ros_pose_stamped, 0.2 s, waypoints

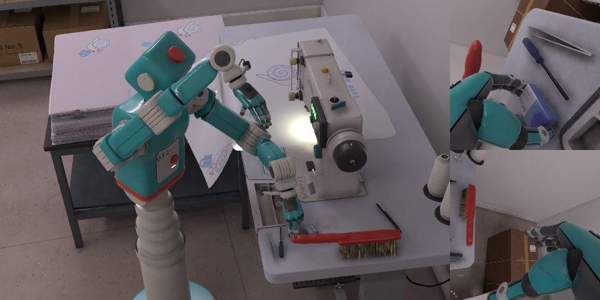R 387 22 1160, 0 0 -100, 100 0 0, 63, tips 10 -8 81, 14 69 82, 3 70 83, -8 70 80, -19 69 68. L 445 94 777, 12 12 -99, -71 71 0, 41, tips 10 -6 82, 16 -57 83, 4 -57 82, -6 -27 38, -14 -27 34. Camera 1215 -1021 2114, -52 59 -62, 77 63 -6
right_pose: {position: {x: 0.3866, y: 0.0219, z: 1.1596}, orientation: {x: 0.707, y: 0.707, z: 0.000, w: 0.002}}
right_gripper: {position: 0.0634}
right_thumb: {thumb_x: 0.0098, thumb_y: -0.0076, thumb_z: 0.0813}
right_index: {index_x: 0.0139, index_y: 0.0694, index_z: 0.0821}
right_middle: {middle_x: 0.0026, middle_y: 0.0698, middle_z: 0.0827}
right_ring: {ring_x: -0.0083, ring_y: 0.0701, ring_z: 0.0803}
right_little: {little_x: -0.0186, little_y: 0.0686, little_z: 0.0676}
left_pose: {position: {x: 0.4450, y: 0.0943, z: 0.7766}, orientation: {x: -0.381, y: 0.920, z: 0.033, w: 0.078}}
left_gripper: {position: 0.0412}
left_thumb: {thumb_x: 0.0100, thumb_y: -0.0059, thumb_z: 0.0821}
left_index: {index_x: 0.0160, index_y: -0.0568, index_z: 0.0830}
left_middle: {middle_x: 0.0045, middle_y: -0.0572, middle_z: 0.0823}
left_ring: {ring_x: -0.0061, ring_y: -0.0272, ring_z: 0.0381}
left_little: {little_x: -0.0140, little_y: -0.0267, little_z: 0.0342}

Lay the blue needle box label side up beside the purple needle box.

left_pose: {position: {x: 0.4450, y: 0.0948, z: 0.7709}, orientation: {x: -0.382, y: 0.920, z: 0.032, w: 0.079}}
left_gripper: {position: 0.0266}
left_thumb: {thumb_x: 0.0112, thumb_y: -0.0242, thumb_z: 0.0792}
left_index: {index_x: 0.0146, index_y: -0.0469, index_z: 0.0818}
left_middle: {middle_x: 0.0042, middle_y: -0.0469, middle_z: 0.0805}
left_ring: {ring_x: -0.0062, ring_y: -0.0264, ring_z: 0.0388}
left_little: {little_x: -0.0137, little_y: -0.0262, little_z: 0.0346}
